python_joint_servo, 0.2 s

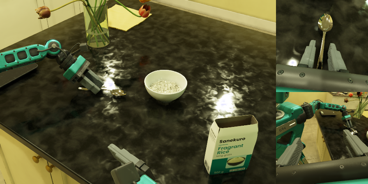R joints 71 30 -28 99 -42 88 -52, 339 -60 306, -48 85 -24, 80 53 28, 94. L joints 109 115 -107 92 -58 58 -58, 356 571 23, 70 -31 -64, -41 -91 0, 31. Torso joints 141. Camera 362 -390 716, 12 79 -60, 99 -15 0
right.servo_j([1.238, 0.525, -0.495, 1.728, -0.725, 1.531, -0.901])
right.gripper.move(0.094)
left.servo_j([1.897, 2.015, -1.865, 1.614, -1.005, 1.012, -1.007])
left.gripper.move(0.031)
torso.move(0.141)

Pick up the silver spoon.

left.servo_j([1.897, 2.016, -1.881, 1.612, -1.000, 1.000, -1.019])
